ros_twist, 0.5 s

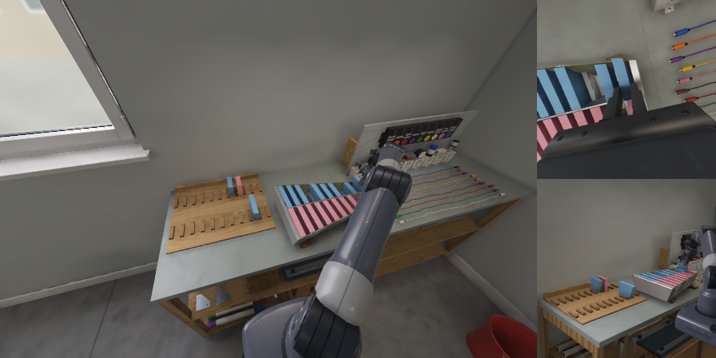R 546 -506 158, 27 0 -96, 1 -100 0, 18. Base. Camera 23 129 760, 73 -20 -65, -26 -97 0

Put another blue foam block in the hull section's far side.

twist: {linear: {x: -0.006, y: -0.001, z: -0.052}, angular: {x: 0.00, y: 0.00, z: 0.00}}
gripper: {position: 0.031}
cmd_vel: {linear: {x: 0.000, y: 0.000}, angular: {z: 0.000}}
